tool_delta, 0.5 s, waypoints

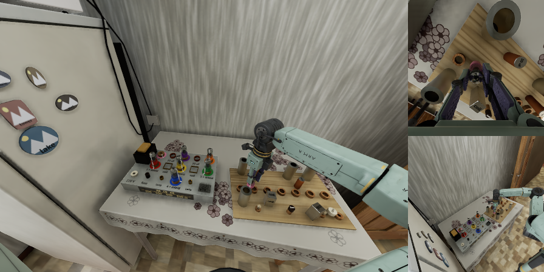R 212 488 377, 0 100 0, 83 0 55, 27. Base. Head 24 35. Camera 566, 0 58 82, 100 0 0

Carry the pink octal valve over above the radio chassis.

R500500486500500499490 B499500500
